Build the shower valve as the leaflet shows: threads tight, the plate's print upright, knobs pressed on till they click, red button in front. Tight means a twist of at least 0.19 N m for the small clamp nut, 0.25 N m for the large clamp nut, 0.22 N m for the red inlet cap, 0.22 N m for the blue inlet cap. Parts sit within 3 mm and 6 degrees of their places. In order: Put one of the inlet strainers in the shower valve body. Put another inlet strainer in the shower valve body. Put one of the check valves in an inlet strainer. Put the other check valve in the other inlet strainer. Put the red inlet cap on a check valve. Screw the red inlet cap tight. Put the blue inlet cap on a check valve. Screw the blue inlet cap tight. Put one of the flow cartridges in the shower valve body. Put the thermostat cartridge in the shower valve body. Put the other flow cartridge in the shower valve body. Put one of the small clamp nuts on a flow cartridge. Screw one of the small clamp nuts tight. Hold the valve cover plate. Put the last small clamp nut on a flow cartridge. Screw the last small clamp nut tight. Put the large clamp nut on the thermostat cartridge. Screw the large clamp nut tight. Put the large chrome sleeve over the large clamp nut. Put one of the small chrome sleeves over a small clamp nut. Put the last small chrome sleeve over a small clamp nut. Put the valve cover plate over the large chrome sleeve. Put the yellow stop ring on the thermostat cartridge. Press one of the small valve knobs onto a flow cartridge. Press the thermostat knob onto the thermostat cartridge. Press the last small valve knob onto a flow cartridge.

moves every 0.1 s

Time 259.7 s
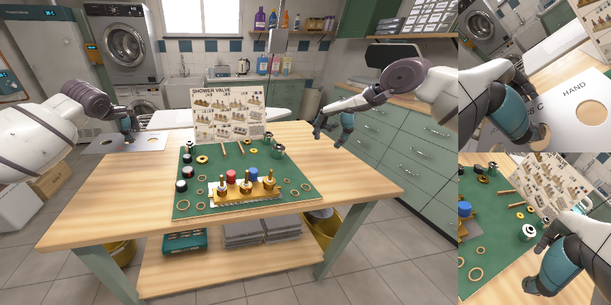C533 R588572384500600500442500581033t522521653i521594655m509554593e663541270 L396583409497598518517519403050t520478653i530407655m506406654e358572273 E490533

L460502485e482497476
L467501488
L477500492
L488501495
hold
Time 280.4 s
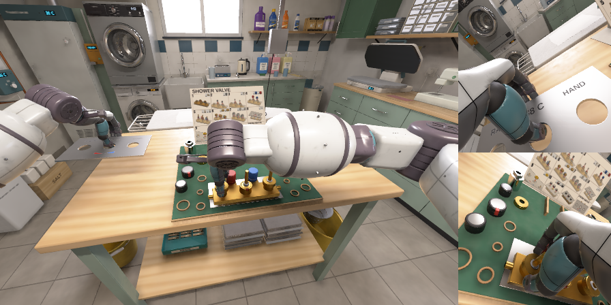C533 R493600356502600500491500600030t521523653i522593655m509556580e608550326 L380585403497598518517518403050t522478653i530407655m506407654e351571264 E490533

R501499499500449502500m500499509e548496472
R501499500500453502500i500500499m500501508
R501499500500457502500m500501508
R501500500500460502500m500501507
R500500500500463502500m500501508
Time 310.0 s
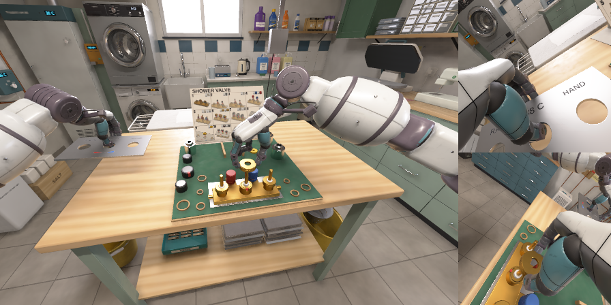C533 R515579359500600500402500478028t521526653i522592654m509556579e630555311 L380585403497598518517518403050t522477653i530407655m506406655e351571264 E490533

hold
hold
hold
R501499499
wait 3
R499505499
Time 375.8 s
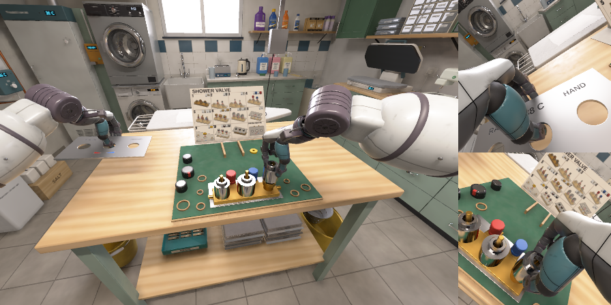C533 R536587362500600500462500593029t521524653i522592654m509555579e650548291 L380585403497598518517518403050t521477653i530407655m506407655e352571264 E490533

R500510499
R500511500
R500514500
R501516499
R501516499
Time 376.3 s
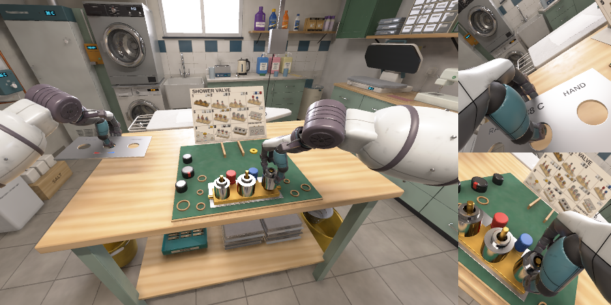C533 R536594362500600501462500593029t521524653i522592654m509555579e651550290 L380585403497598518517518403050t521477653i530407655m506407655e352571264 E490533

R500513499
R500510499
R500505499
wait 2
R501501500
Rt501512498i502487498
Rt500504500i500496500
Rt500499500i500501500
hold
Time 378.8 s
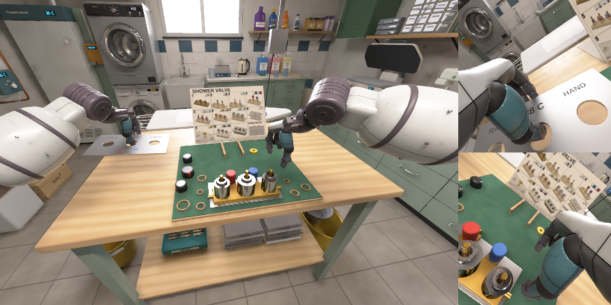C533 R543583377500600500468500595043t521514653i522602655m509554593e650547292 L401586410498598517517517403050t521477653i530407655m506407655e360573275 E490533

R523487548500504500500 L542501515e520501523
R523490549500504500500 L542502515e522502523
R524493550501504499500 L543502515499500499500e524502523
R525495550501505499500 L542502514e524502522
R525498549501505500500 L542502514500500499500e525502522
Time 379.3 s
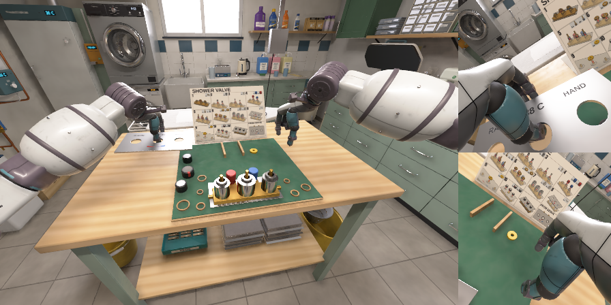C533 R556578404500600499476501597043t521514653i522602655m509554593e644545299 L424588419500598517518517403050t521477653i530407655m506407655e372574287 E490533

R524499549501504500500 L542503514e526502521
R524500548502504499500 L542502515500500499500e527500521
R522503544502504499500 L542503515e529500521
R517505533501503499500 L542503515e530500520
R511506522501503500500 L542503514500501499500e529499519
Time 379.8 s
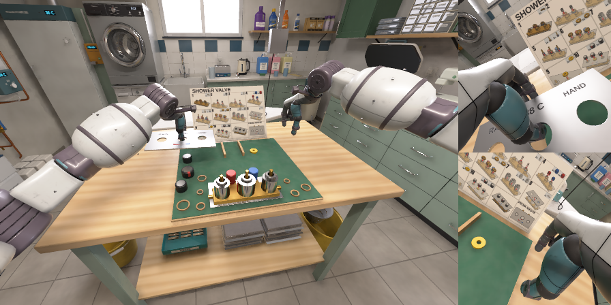C533 R567579426500600499481501598043t521514653i522602655m509554593e636546307 L447590427501598518518517403050t521477653i530407655m506407655e388575299 E490533

R505504511 L541504514e530499518
L541504514500500499500e532499517
L542504514e533499516
L542506514500500499500e533497516
L542507514
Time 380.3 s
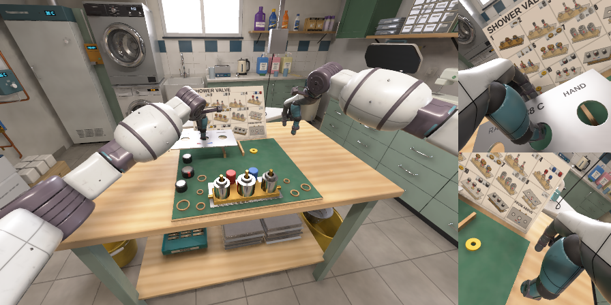C533 R568580428500600500483500598043t521514653i522602655m509554593e635546308 L470594435503598517518517403050t521477653i530407655m506407655e405575308 E490533

L541507514500500499500
L541509514
L540511514500500499500
L539513513e536498509
L537516513500500499500e535498507
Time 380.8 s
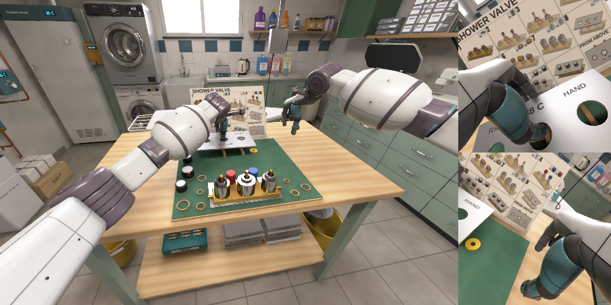C533 R568580428500600500483500598043t521514653i522602655m509554593e635546308 L492601443504598517518516403050t521477653i530407655m506407655e426574315 E490533

L529518510e527501503
L519520506500500499500e518506500
L508516503e508507498
L503511501e503505498
L500507500e500504498
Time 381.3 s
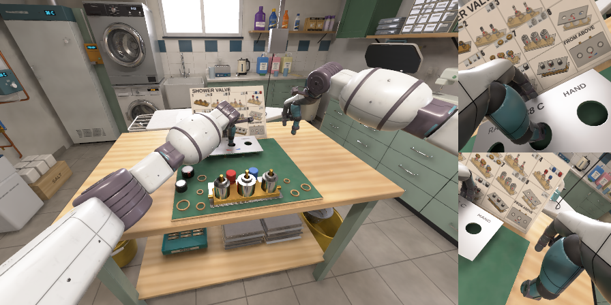C533 R568580428500600500483500598043t521514653i522602655m509554593e635546308 L499609446505598517518516403050t521477653i530407655m506407655e436576316 E490533

L500506499e499504497
L500503499e499502498
Le500500499
L500500500500500500500
hold
R499501501t500498500i500502500 L499501500t501490499i500507499m500503500
R494504504500500503500t500496500i500504500 Lt500497500i500502500m500501500
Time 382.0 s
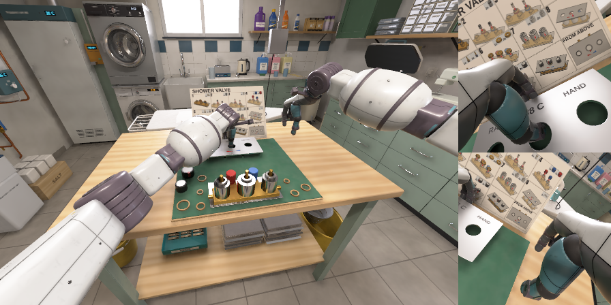C533 R568580428500600500483500598043t521514653i522602655m509554593e635546308 L499611446505598518518517403050t521477653i530407655m506406655e436577316 E490533

R487509507499500506500 L500499500t500501500i500499500m500499500
R479515511498500510500 L500491500
R473519514497500513500 L499482500i500501500
R471521516497500515500 L493476497500500498500i500501500
R470522515498500516500 L486476493499500495500t500500499i500498500m500498500e480494499
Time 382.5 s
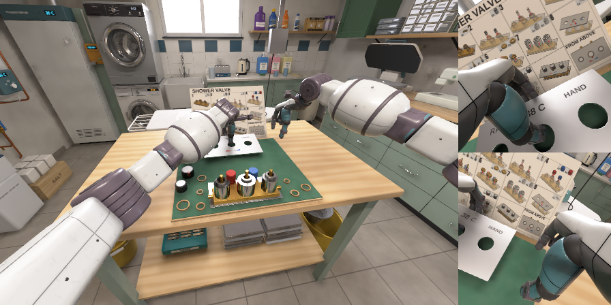C533 R555588434480598495482501598049t521511653i521605655m509554593e628553313 L498605445506598518518516403056t521481653i530405655m506405655e434575316 E490533

R473522514498500515500 L471481486497501492500t500503500i500494500m500494500e463502492
R476521513499500513500 L458486480496502488500t500508500i500491500m500491500e451511486
R482519510499500510500 L450491477496502486500t500510501i500491500m500491500e446516480
R489514505499500507500 L449492477496501486500e449516478
R496507502500501504500 L451495477496501486500e454516477
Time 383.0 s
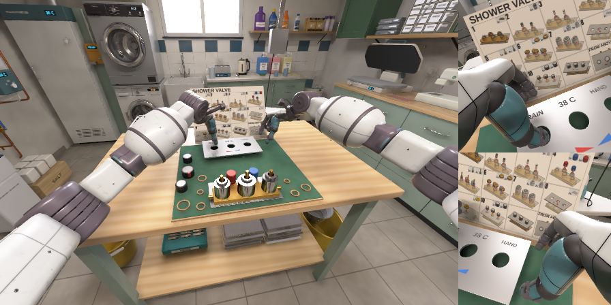C533 R543598440460591492482501598049t521511653i522605655m509554593e622561317 L478597435527596513519508402074t521489654i530395655m506395655e409580308 E490533

L455498478496502487500
L465500483496502490500
L477504488497501493500
L489505495
L497503499
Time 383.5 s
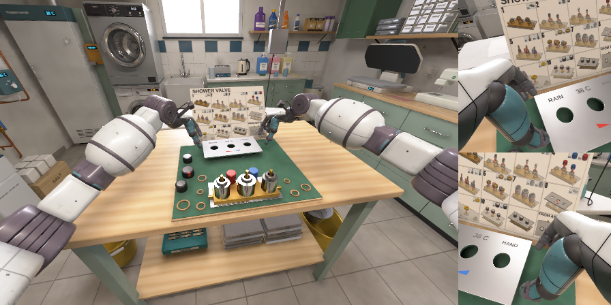C533 R543598441459591493483500598049t521511653i521605655m509554593e622562317 L462597427541591508518501402076t521490654i530395655m506394655e396587299 E490533

hold
hold
hold
Lt501502500i499496500m500506498
Lt500509501i496488501m500523487
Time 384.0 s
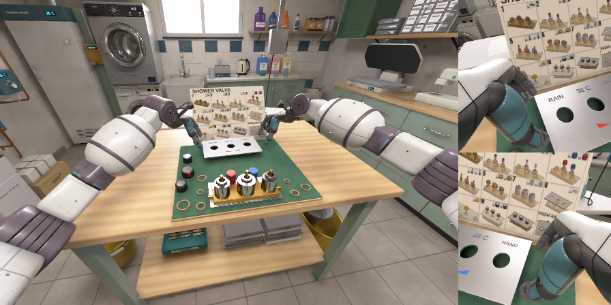C533 R543598441459591493483500598049t521511653i521605655m509554593e622562317 L462597427541591508518501402076t521491654i530392655m506397654e395587299 E490533

Lt500517500i493482500m502546463
Lt500518499i493484499m503543447
Lt500514497i495488497m503526453
Li498494498
Lt500504499
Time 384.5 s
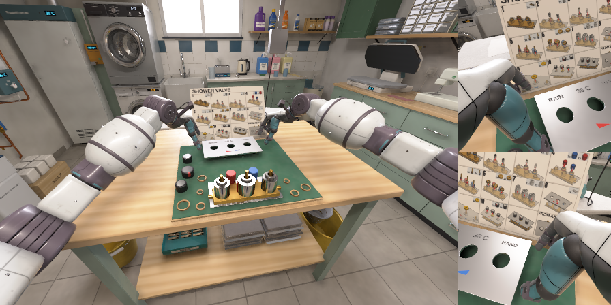C533 R543598441459591493483500598049t521511653i521605655m509554593e622562317 L462597427541591508518501402084t521512652i522371653m509446594e395586299 E490533

hold
R500501500500499500500 Lt500494501i500502500
R496508502500498500500 Lt500490501i499505501
R493516504500497501500 L500502500t500487501i499507501
R494520504 L499510499t500489500i500509501
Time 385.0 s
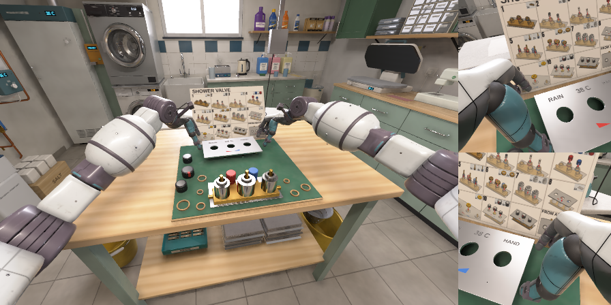C533 R541603442458590491480500598049t521511653i521605655m509554593e620564318 L462597427541591508518501402070t521502653i521377654m509446593e395587299 E490533

R497519502500499500500e497505501 L498519499499499500500t500489500i500510501
R499516500 L498522499t500494500i500510500
R499512499 L499520499500499499500t500493500i500510500
R496509498 L500518499i500501500
R493505499 L500515499t500490500i500504501m500500498
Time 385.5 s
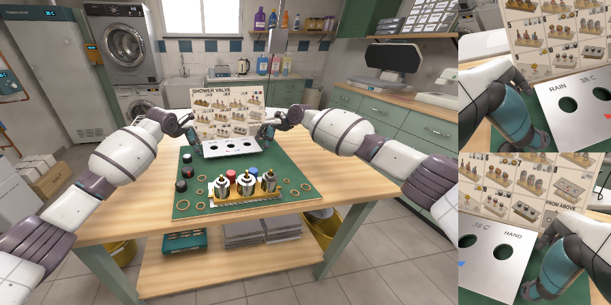C533 R539610441459591491479500598049t521511653i521605655m509554593e618567318 L462608426542590508519500402053t521491653i521389655m509446593e395592296 E490533

L501514500t500498500i500504500m500500499
L502512500t500499500i500504500e500502499
L505508501t501494500i501508500m500500498
L505503501t500502500i500501500m500500501
L504502500
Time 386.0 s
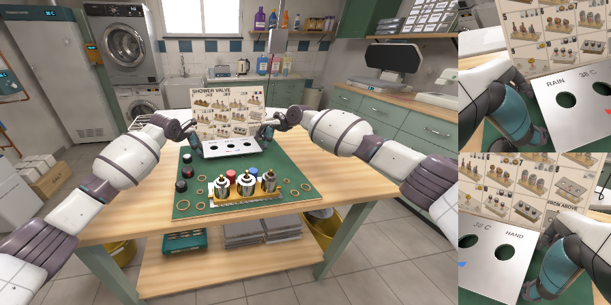C533 R539610441459591491479500598049t521511653i521605655m509554593e618567318 L463612427542590508519500402045t522486653i522396655m509446592e396594296 E490533

hold
Lt500504500
Lt499504500
Rt501498500i500501500 Lt499505500i500499500
R498500499t501496500i500503500 L502500501t499506500i500498500
R497500499i500504500 L503500501t499506500
R497501499 Lt499505500
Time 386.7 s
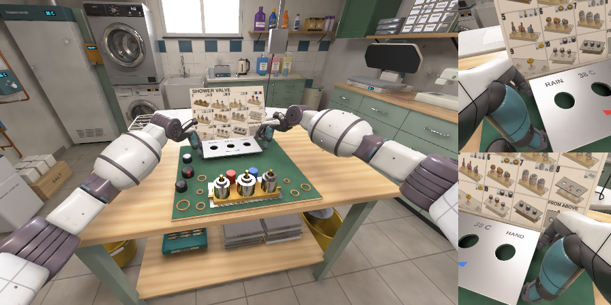C533 R538610441459591491479500598052t521508653i521608655m509554593e618567318 L464612427542590508519499402053t521493653i521393655m509446593e397594296 E490533

R497500500t501498500i500503500 L502501500i500498500
R497500500t502498500 L503501500t500503500
Lt500502500
Ri501501500 Lt501502500
Rt503499501 Lt501500500i501500500m500500499
Lm500500498
Rt504499501i502501500 Lt501499500
R497499499t502501500i501500500m500500499 L502500500i501501500
R497493499i501499500 L502494500
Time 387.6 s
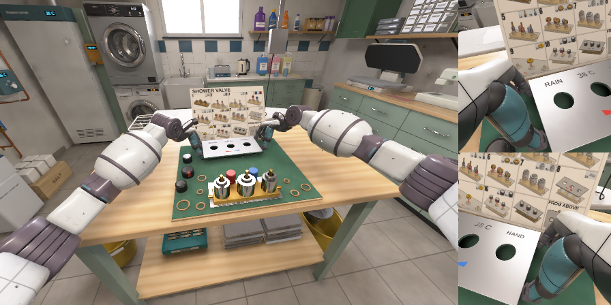C533 R538610441459591491479500598054t520507654i521609655m509554593e618567318 L464612427542590507519499402053t520493653i521393655m509446591e397594296 E490533

R497487498m500500498 L503487499
R498479495t501501500 L504480495
R499474490 L505475490t502499500i501500500
R500468487 L505469487
R499464484 L506465484
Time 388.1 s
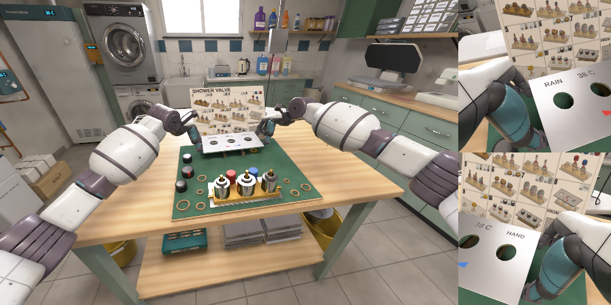C533 R539600438459591492480500598053t519508653i521608654m509554591e622563316 L465602423542590508520500402052t519492653i520393654m509446591e395591297 E490533

R500464481 L506464481
R501466478 L507466478
R502471472 L508471473
R503477467 L509478468
R504485463 L510486464
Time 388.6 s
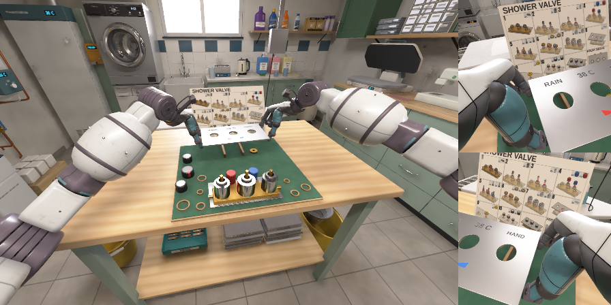C533 R541584425459591492480500598053t518508653i520609654m509554591e632558309 L468587410542590509520500402052t519492653i520392654m509446591e390589294 E490533

R504491461 L510492462
R504496461 L509496461
R504497461 L510498461
R504498460 L510499461
R505498460 L510500461
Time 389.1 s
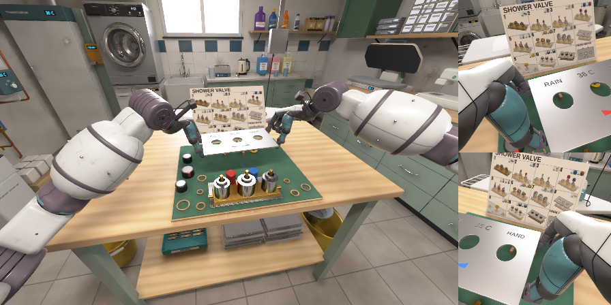C533 R545582404459591492480499598053t518508653i520608654m509554591e645557296 L471585390542590509520501402052t519492653i520392654m509446591e383594287 E490533

R504498460 L509499461
R504499460 L509499461499502500500
R504499460 L509499461
R504499460 L509499461
R505499460 L510499461
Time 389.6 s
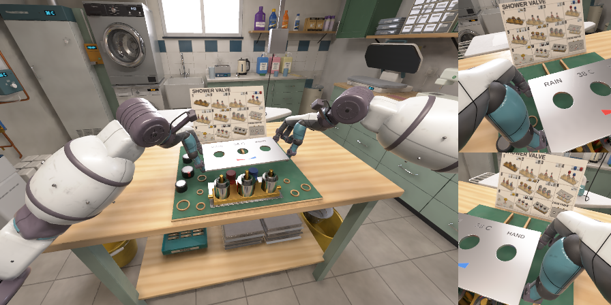C533 R548583383459591492480500598053t518508653i520608654m509554591e656554281 L475585369542590509519501402052t519492653i520392654m509446591e378598280 E490533

R505499462 L510500463
R503501468 L508502469
R501503475 L506504476
R500507484 L504507485
R499510491 L504510492
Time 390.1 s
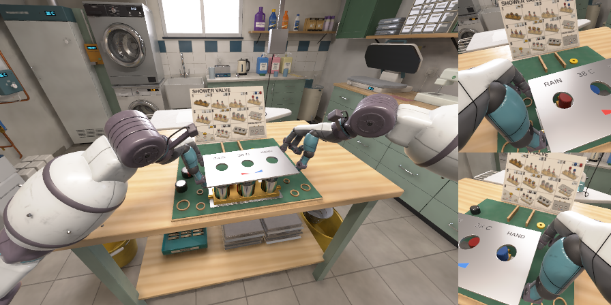C533 R551584368459591492480500598053t518508653i520608654m509554591e663551269 L478587355542590509519500402052t519492653i520392654m509446591e376602276 E490533

R498511496 L503512497499501500500
R498512498 L502512499
R497512499 L502512500
R497510499 L502511500
R497506499 L502506500
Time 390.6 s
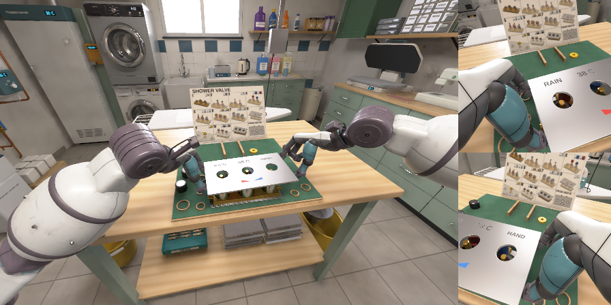C533 R551591367459591491480500598053t518508653i520608654m509554591e664552267 L478593354542591508519499402052t519492653i520392654m509446591e376605272 E490533

hold
hold
hold
R497500497500500500500 L502501499500501500500
R497502493500501500500 L500502498500502500500
R496504492500501500500 L500503498500503500500
